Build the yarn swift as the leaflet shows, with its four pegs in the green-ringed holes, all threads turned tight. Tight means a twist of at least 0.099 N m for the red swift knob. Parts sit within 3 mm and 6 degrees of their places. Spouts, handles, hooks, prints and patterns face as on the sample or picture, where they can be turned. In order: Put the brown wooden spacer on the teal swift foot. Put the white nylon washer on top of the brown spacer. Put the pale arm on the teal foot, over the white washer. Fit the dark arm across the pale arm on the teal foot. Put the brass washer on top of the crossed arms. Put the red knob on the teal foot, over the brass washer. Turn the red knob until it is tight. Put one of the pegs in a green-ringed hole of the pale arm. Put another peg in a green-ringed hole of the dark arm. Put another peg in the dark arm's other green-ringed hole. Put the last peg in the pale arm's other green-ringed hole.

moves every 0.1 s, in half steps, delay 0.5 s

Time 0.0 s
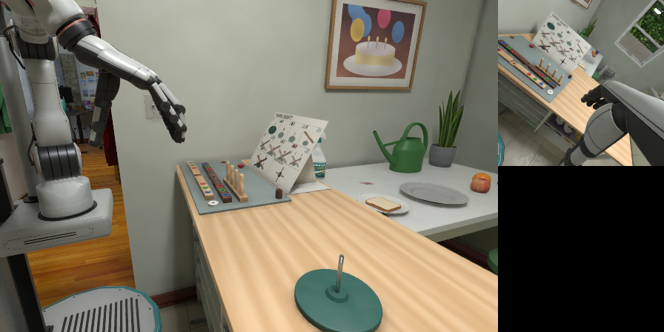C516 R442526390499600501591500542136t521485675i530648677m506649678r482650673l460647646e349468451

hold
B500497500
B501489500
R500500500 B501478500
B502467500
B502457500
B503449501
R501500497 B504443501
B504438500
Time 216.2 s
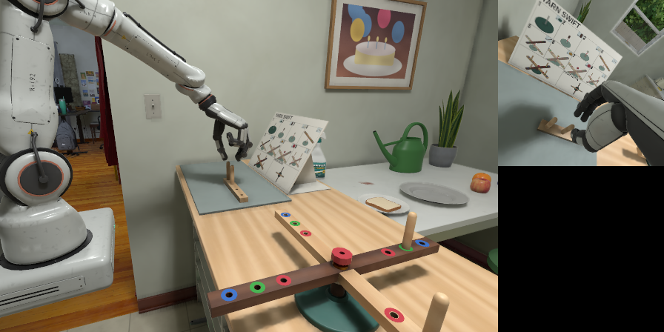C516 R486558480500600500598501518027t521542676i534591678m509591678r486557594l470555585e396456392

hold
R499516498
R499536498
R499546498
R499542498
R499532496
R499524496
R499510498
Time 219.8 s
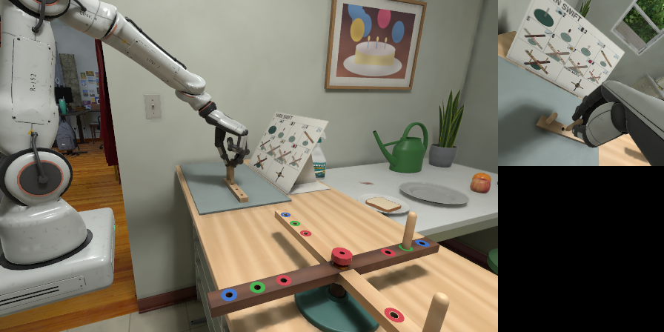C516 R486561475500600500598500518003t521552676i534579678m509575677r486557586l470557577e394455388

R515482396497506499500
R515482394
R515484394497504499500t502512496r499502499
R515486396497506499500
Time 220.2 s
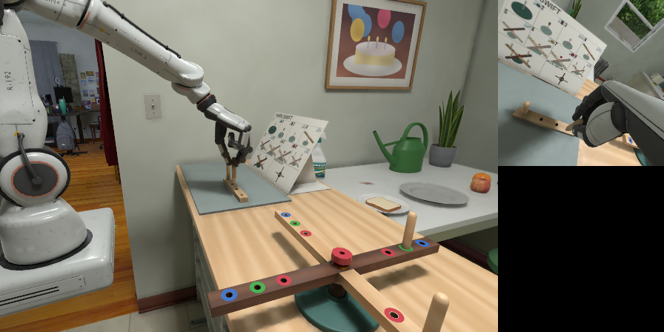C516 R489557453500600501599500515003t521553676i534579678m508575677r486558581l469558574e384454377

R515490394
R513490394498504501500
R515492394497504499500
R515492394497504499500
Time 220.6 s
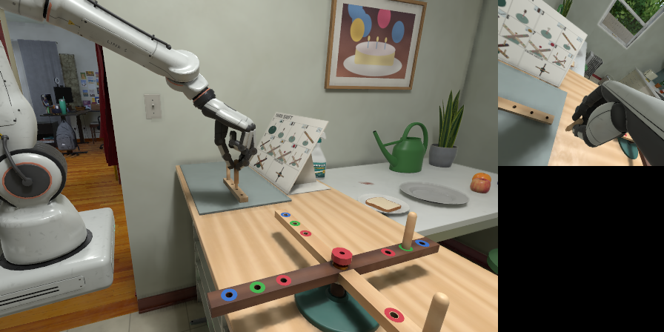C516 R492553431501600501599499512002t521553676i534579678m508574677r486560580l469559572e373456372

R515492394497506499500
R516492393497506499500
R515494394497506499500
R514496392497506499500
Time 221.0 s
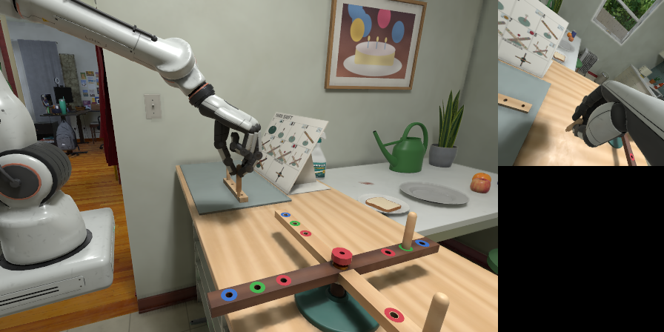C516 R495550407501600501600498508002t521553676i534579678m508574677r485561579l469559572e365457375

R514498392497506499500
R515498396497506499500i497490496
R515498396
R514498392498506501500
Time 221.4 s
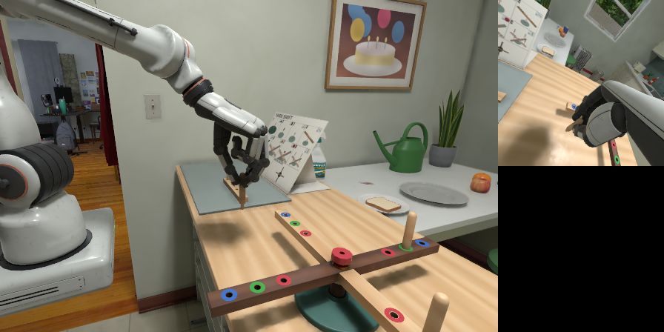C516 R498549384503600501600497505002t521553676i534579678m508574677r485561579l469559572e365457382

R513498396m500497499
R513500401497506499500
R511500414
R508500438
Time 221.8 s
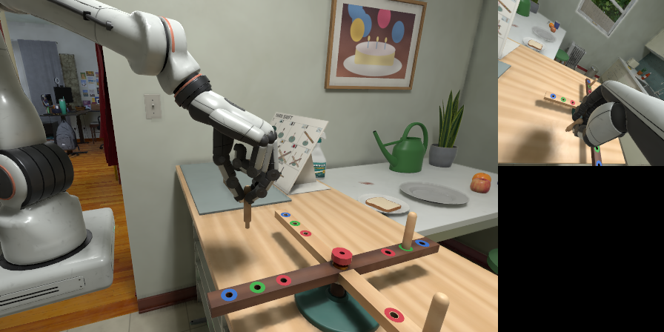C516 R501548361504600502600496501002t521553676i534579678m508574677r485561579l469559572e373456385

R505500465496502499500
R502500487
hold
R499498503t501508498i498492497m501499500
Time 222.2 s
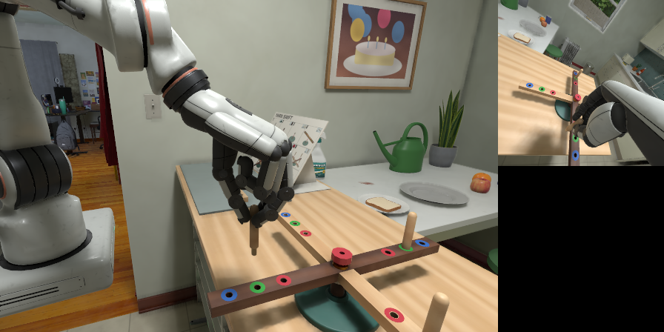C516 R504548339504600502600496497002t521553676i534579678m508574677r485561579l469559572e383454382

hold
hold
hold
hold
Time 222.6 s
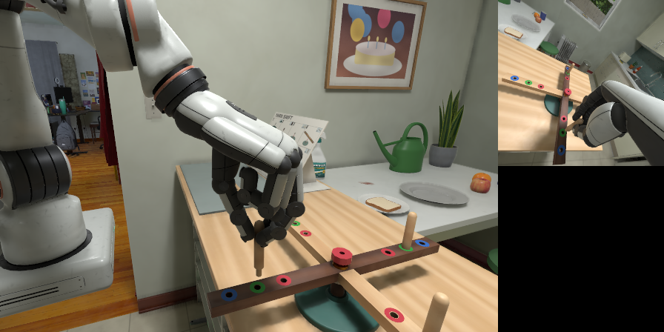C516 R505548332504600500600496496002t521553676i534579678m508574677r485561579l469559572e386454381

hold
R499500503
R499500504t501510497i498491497
hold
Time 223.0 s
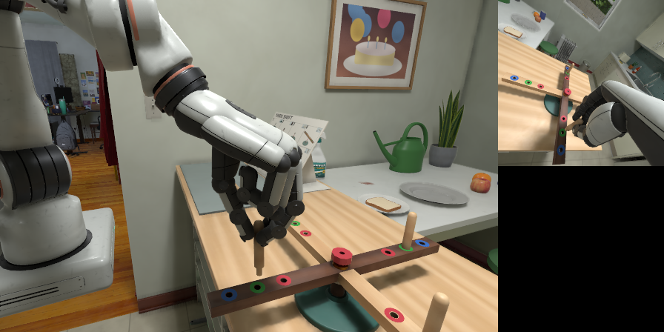C516 R505548332504600500600496496003t521553676i534579678m509575678r485561579l469559572e385454381

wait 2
Rt501511497m500498499
Ri498490496
hold
Rt501511496i497490496m499497498
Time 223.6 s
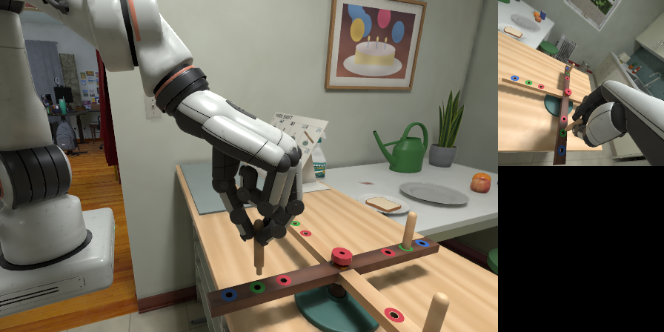C516 R505548333504600500600496496003t521553676i534579678m509575678r485561579l469559572e385454381

Rt502512496
hold
R500502500m500498499
R499512498499500504500
R501524497501500508500t502508498i498491497m501500500
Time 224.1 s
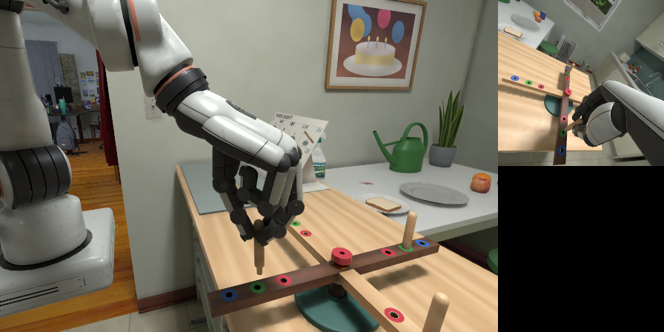C516 R505548333504600500600496496002t521553676i534578678m509575678r485561579l469559572e385454381

R502526499500500506500
R500520500
R497516499499500498500i498491497m500499500
R495518498501500496500
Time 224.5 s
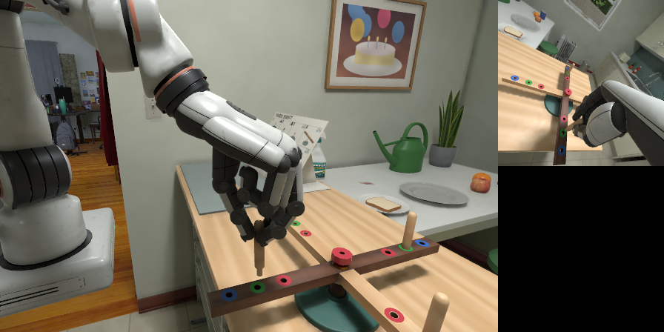C516 R504549332503600500600497496002t521553676i534579678m508574677r485561579l469559572e386454381

R493520498502500493500
R493518498502500493500
R496510499
hold
